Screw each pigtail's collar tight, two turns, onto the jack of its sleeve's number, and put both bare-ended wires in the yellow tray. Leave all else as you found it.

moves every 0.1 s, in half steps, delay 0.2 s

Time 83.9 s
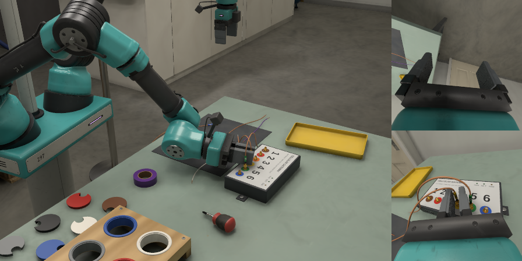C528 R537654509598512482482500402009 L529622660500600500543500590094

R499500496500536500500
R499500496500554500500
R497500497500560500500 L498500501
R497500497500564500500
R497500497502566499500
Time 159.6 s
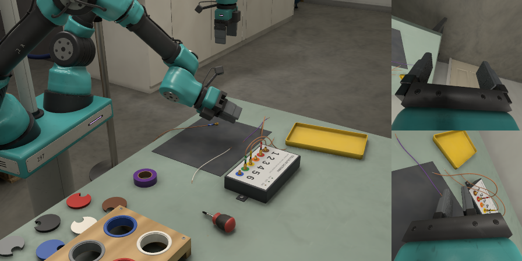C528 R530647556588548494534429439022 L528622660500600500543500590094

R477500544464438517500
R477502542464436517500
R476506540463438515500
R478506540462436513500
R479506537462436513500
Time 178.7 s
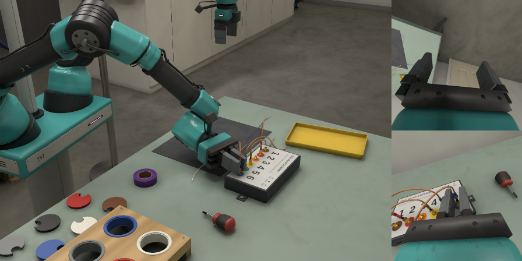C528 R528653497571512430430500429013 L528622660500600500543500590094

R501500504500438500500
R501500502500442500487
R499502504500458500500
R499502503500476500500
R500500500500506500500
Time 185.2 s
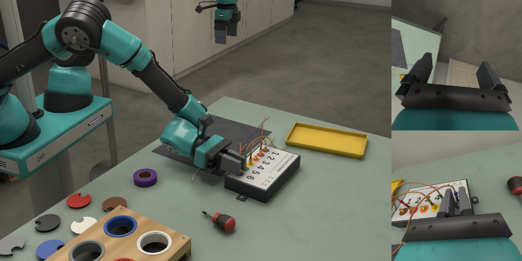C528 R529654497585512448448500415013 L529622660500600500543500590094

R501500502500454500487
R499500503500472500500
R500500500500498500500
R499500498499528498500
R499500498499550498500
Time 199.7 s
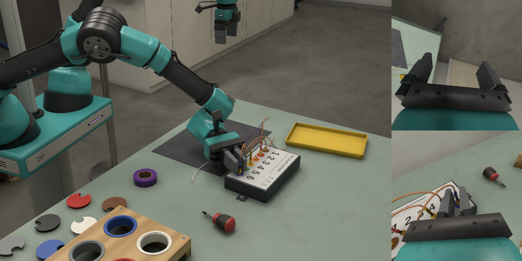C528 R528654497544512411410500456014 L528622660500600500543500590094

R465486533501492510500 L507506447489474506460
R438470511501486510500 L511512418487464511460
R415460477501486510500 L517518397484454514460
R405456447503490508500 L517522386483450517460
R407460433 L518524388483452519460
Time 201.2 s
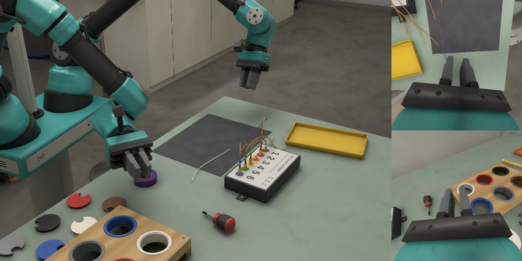C528 R470633457545519413412496453014 L542642587475585454430517569018

R416484413499512496500 L515554452496472525500
R414484412498512494500 L510548473498482518500
R423488419499508496500 L505528490
R427490426497506497500
R443496440
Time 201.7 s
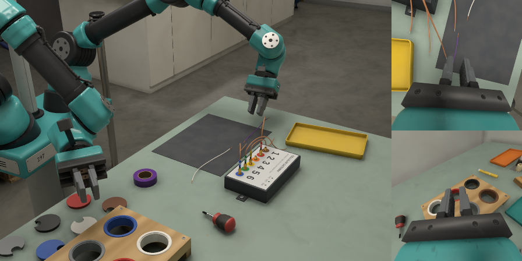C528 R449628435538517409408499461014 L546655573470577443412501547018

R457502456 L501500502
R477502476
hold
hold
hold
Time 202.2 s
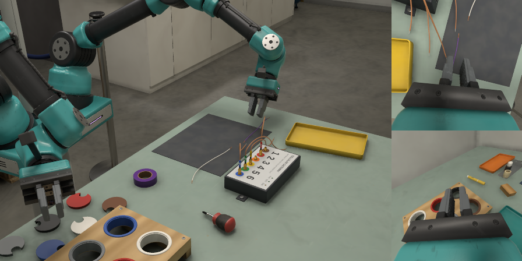C528 R435627420536515408407500464014 L546656572470576443412500547018

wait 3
L503516501500504500500
L505534502500508500500
L507542502501508502500
L504538501500506500500
L503528501500504500500
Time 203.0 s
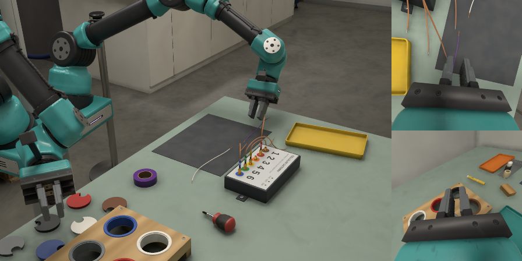C528 R436627420536515408407500464014 L546660572468576444413500549018

L500516500
L500510500
L500506500
hold
hold
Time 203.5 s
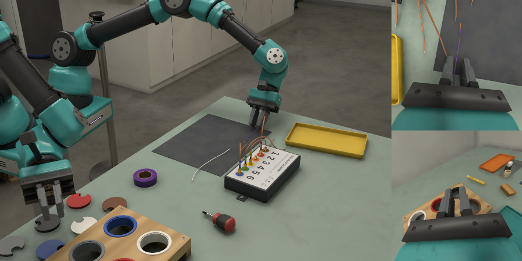C528 R436627420536515408407500464014 L547666573466576445415500552018

hold
hold
hold
L500502500
L500504500
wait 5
L500502500500500500482
hold
hold
hold
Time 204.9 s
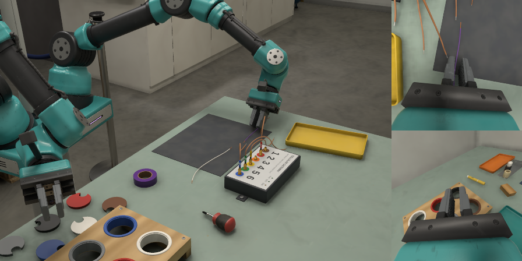C528 R436627420536515408407500464014 L547667573466576445415500552008

hold
hold
L499482498499500498500
L499460498497502492500
L502434499495514480500
L503426501495528468500
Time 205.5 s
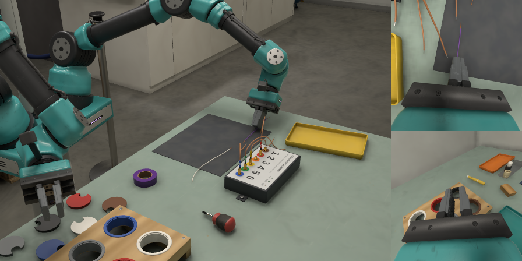C528 R436627420536515408407500464014 L547666573466576445415500552000

L504436501496544457500
L508454497496554453500
L512466498497558450500
L515472499499558449500
L516480498501560453500
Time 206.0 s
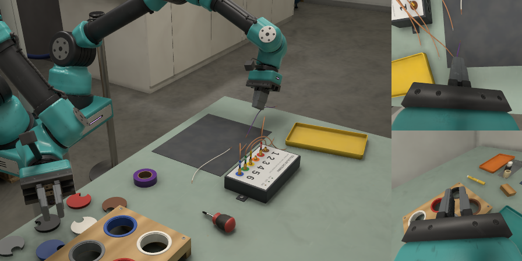C528 R436627420536515408407500464014 L548650572476583450439526575000

L520482497502562453500
L525484498505562454500
L527488497506562456500
L528492496506562458500
L532492495509562459500
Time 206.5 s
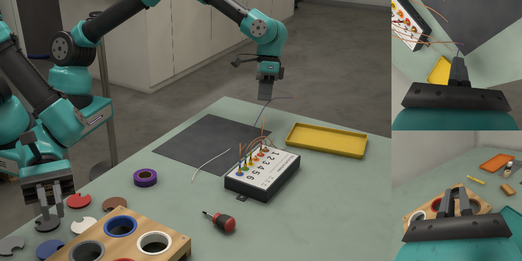C528 R436627420536515408407500464014 L553643572490592462505539592000

L535492496511562460500
L537494496513564459500
L540494492516564461500
L541496490516564462500
L541496490516564462500
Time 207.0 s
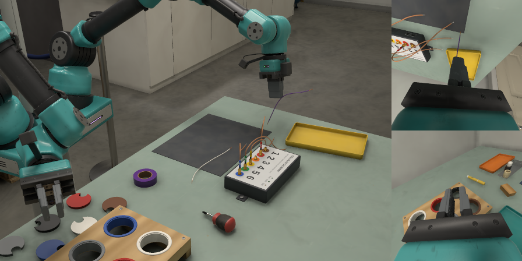C528 R436627420536515408407500464014 L562641571507596472568516571000

L543496489521564463500
L542498487523562464500
L544498487524564466500
L544500487526564465500
L543502483529564467500
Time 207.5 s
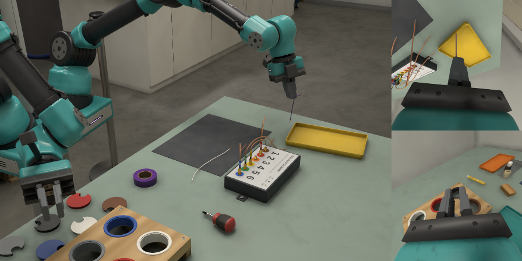C528 R436627420536515408407500464014 L574640568525595480596478519000

L542500481531562468500
L542502481533562467500
L540504480534562469500
L538508480536560470500
L535510479537558472500
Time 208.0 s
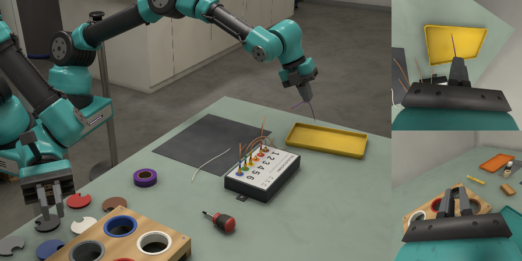C528 R436627420536515408407500464014 L584640564541590485581457460000

L534514477539558473500
L532520476541558473500
L529526475544558474500
L526532476546556475500
L522542478545552478500
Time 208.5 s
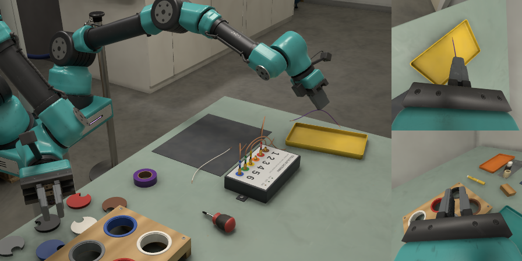C528 R436627420536515408407500464014 L594643559556582488532465412000

L519560483530534488500
L515578488515514495500
L511574494506504500500
L504554499
L500526500
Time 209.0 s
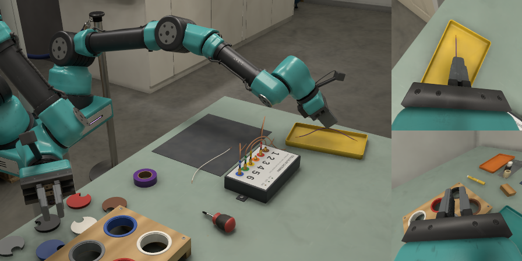C528 R436627420536515408407500464014 L600658553564576491487499401000

L500508500500498500500
hold
hold
hold
L500500500500500500512
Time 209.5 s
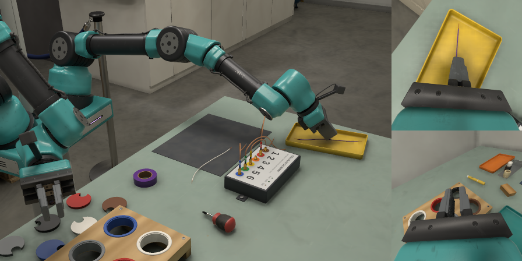C528 R436627420536515408407500464014 L601665553564576492487500401000

hold
hold
hold
hold
hold
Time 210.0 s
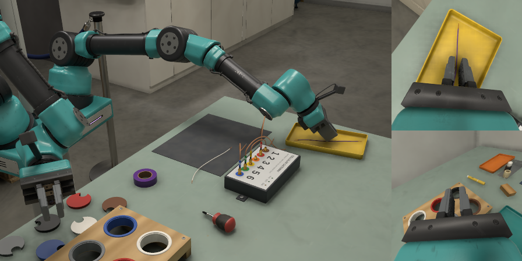C528 R436627420536515408407500464014 L601665553564576492487500401012

L492476501501502502506
L478450499501504502500
L463420496501508502500
L448404491503512503500
L433400483503512503500
L422410477504512505500
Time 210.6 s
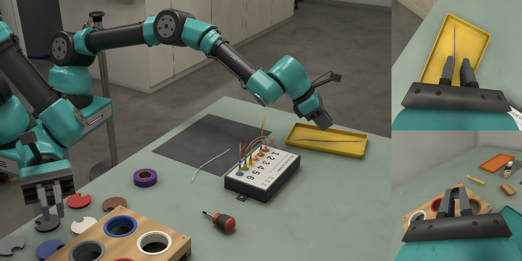C528 R436627420536515408407500464014 L596656552563577490484501401018

L412422474501504508500
L403436471497494510500
L396450469498484511500
L391462466498474511500
L388474465498468511500
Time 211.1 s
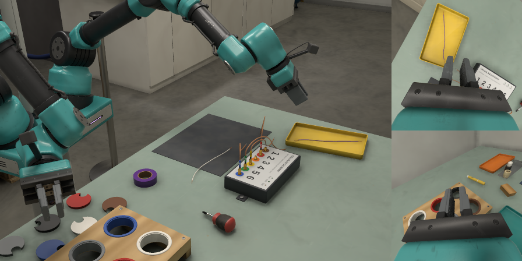C528 R436627420536515408407500464014 L572631545558581488480500402018

L386484466498464511500
L382498467499460509500
L382512467500456506500
L388526470503450503500
L390540471506444498500
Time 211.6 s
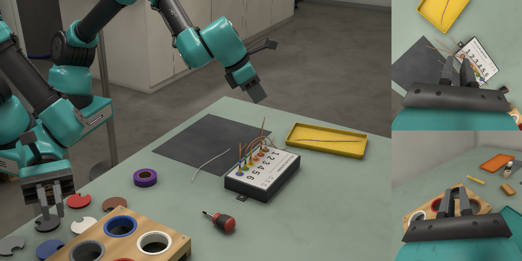C528 R436627420536515408407500464014 L541626536552585504512497401018

L402560475506442492500
L414576479509440488500
L437590484510444486500
L459590491510454486500
L480580497508470493500
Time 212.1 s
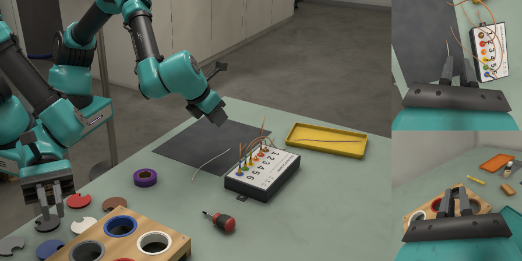C528 R436627420536515408407500464014 L517638529548582531556499417018

L493562498506486498500
L500534500
L500512500
L500500500
hold
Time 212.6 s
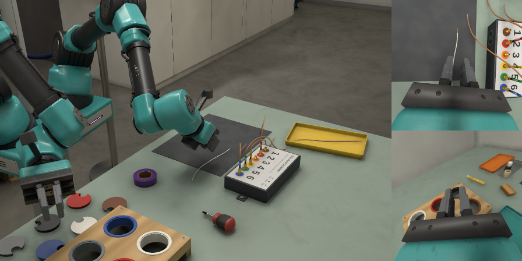C528 R436627420536515408407500464014 L511656528543577548574500433018

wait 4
L499516504
L500534506503498501500
L500542506
L499538504500498500500
L501528502
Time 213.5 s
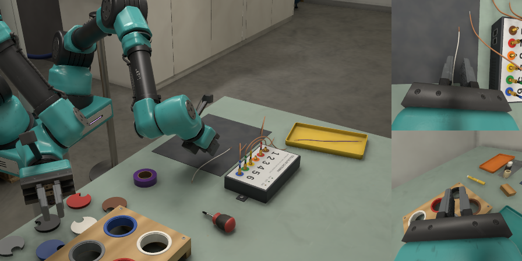C528 R436627420536515408407500464014 L511660529543576548575500433018

L500518500
L500510500
L500508500
hold
hold
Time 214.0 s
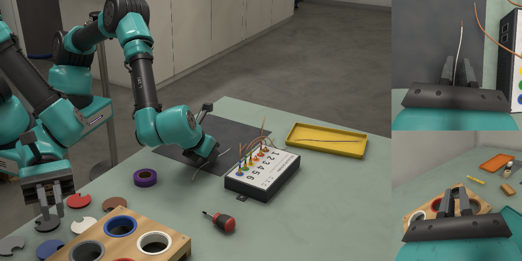C528 R436627420536515408407500464014 L511667530542576549575500434018

hold
hold
hold
L500502500500500500482
hold
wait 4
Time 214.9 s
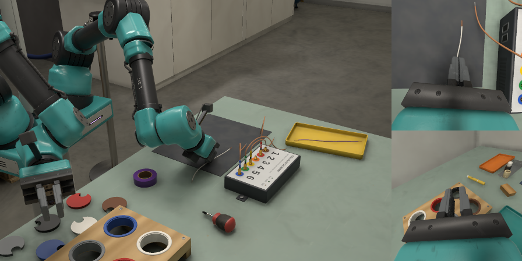C528 R436627420536515408407500464014 L511667529542576549575500434000

hold
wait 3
L501482502497500499500
L501456502495502498500
L504420501492502496500
L510398503490504495500
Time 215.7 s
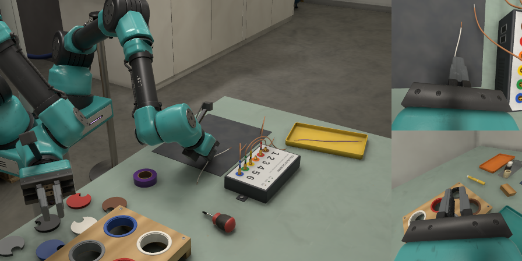C528 R436627420536515408407500464014 L511666530543577548575500434000

L522386509487514500500
L538392512487524507500
L561404517486530509500
L575420520486534509500
L592432527487536507500
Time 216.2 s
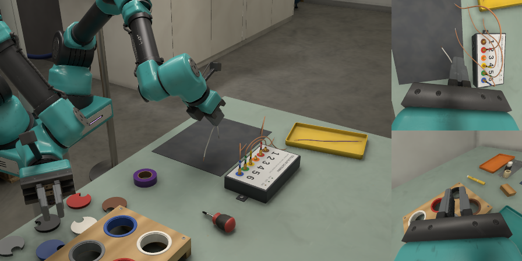C528 R436627420536515408407500464014 L516639531547581535568492427000

L599448529491538503500
L609464532494538500500
L613476532495536498500
L615490532496536495500
L616500534499536492500
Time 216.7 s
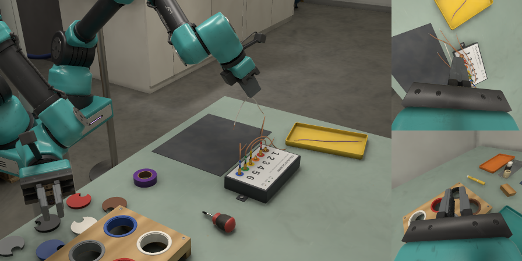C528 R436627420536515408407500464014 L544623539551586509537487408000

L611512533501536491500
L611522533502536489500
L610536529505534485500
L605550529507534485500
L598564525509532484500
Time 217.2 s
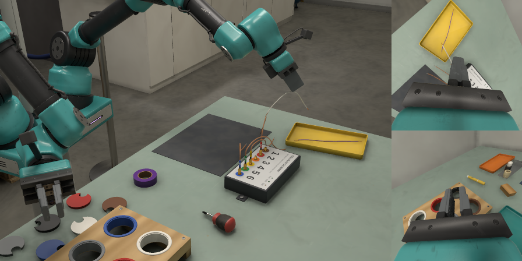C528 R436627420536515408407500464014 L571624548557582492507486401000

L586576523511530483500
L572594517512526487500
L558604516510520492500
L539604508506510498500
L521596505503502501500
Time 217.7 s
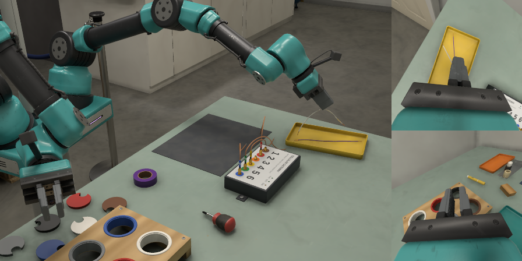C528 R436627420536515408407500464014 L598644556563575482475498403000

L509576501503498501500
L504554501503498501500
L500530500
L500510500
hold
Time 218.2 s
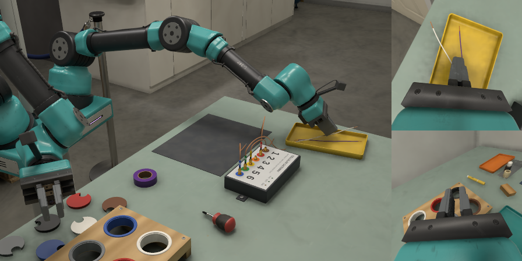C528 R436627420536515408407500464014 L602664557562576483473500404000

hold
L500500500
L500498500
L500492500
L499486496501502502500
L499486490501508502500
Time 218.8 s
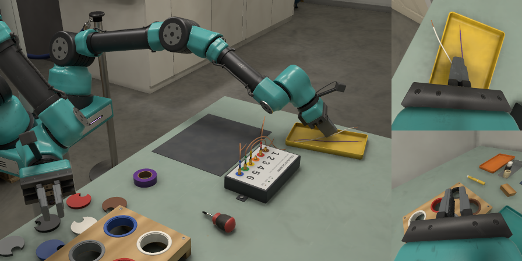C528 R436627420536515408407500464014 L602665557562576483473500404000

L498490482500516500500
L496496478500520500500
L496500476500520500500
L496504478500518500500
L498508482500516500500
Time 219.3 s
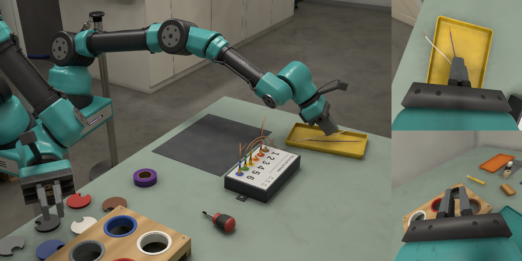C528 R436627420536515408407500464014 L602662553560577477463500407000

L498514488500510500500
L500512494500506500500
L499508498
hold
hold
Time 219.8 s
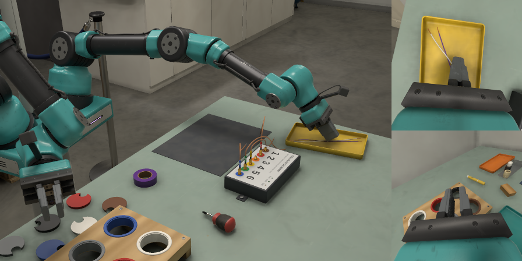C528 R436627420536515408407500464014 L601665549556577469452500412000

L500502500500500500512
hold
L500500500
hold
hold
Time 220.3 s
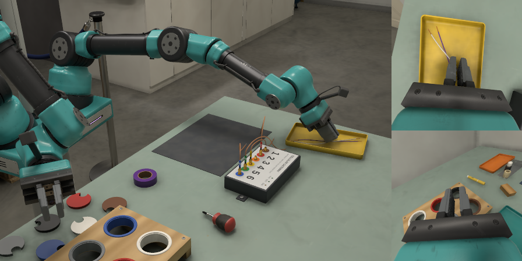C528 R436627420536515408407500464014 L601665549556577469452500412008

hold
R500500500500500500540 L487482507501502504500
R500500500500500500540 L476460515504504505500
R500500500500500500540 L467430526504506505500
R500500500500500500540 L464412536506508504540
R500500500500500500540 L470396540504506501540
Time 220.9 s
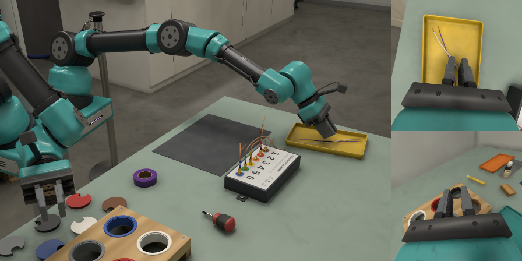C528 R436627420536515408407500464025 L598661551555578469451500413012

R500500500500500500540 L478400540501504497540
R500500500500500500538 L487396541499504496540
L495396540497502492540
L501396540499500490540
L506396540496500489539
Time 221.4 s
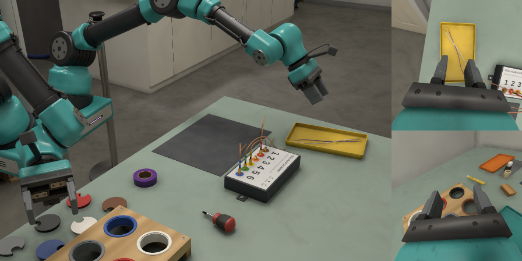C528 R436627420536515408407500464070 L591635561554578468446503416042

L511402537494498489500
L513412531494496489500
L511430526497498491500
L509446520497498492500
L506472511
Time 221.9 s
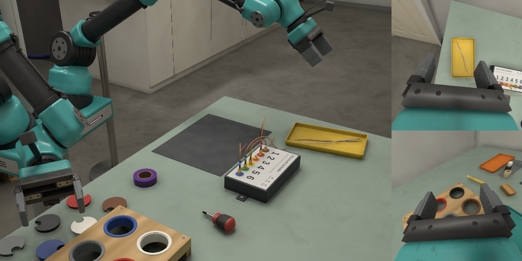C528 R436627420536515408407500464090 L593610570561572466448505415082

hold
hold
L500500500
hold
hold
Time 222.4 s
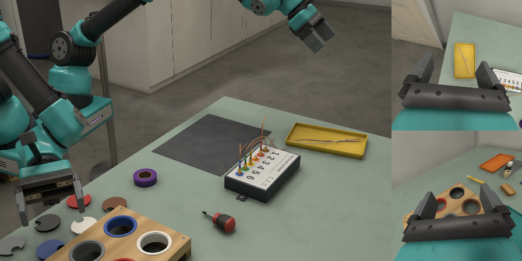C528 R436627420536515408407500464090 L594601573564569466449506414090

hold
hold
hold
hold
hold
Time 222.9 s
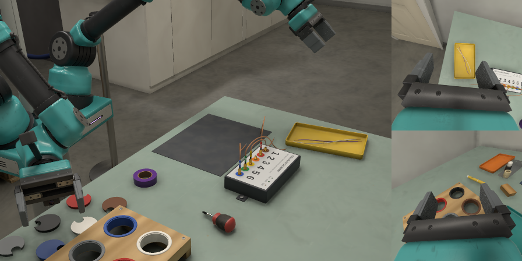C528 R436627420536515408407500464090 L594601573564569466449506414090

done
